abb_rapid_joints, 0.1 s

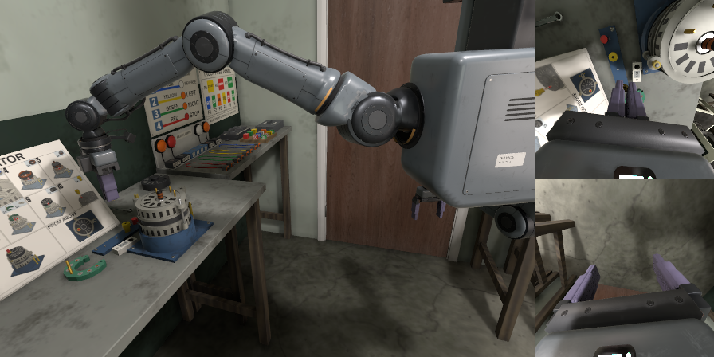R joints 8 -1 -6 91 2 -99 4, 480 -203 645, 0 0 -100, 0 100 0, 94. L joints -10 125 -62 61 -26 61 -146, 170 863 986, 0 1 -100, -74 -67 -1, 9. Torso joints 316. Base. Camera -547 474 1288, 92 -3 -38, -6 -100 -7
T_ROB_R: MoveAbsJ [8.4,-0.6,-6.1,90.6,2.0,-99.0,4.2], vmax, fine, tool0;
T_ROB_R: g_MoveTo 94.0;
T_ROB_L: MoveAbsJ [-10.5,124.8,-62.2,60.7,-26.4,61.3,-145.8], vmax, fine, tool0;
T_ROB_L: g_MoveTo 9.1;
Set_torso [315.7];
Set_base [0.0,0.0,0.0];

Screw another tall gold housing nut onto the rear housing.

T_ROB_R: MoveAbsJ [8.3,-0.6,-6.1,90.7,2.0,-99.1,4.2], vmax, fine, tool0;
T_ROB_L: MoveAbsJ [-3.0,132.1,-64.2,71.7,-31.9,58.5,-140.6], vmax, fine, tool0;
T_ROB_L: g_MoveTo 0.0;
Set_base [-0.1,0.0,0.0];
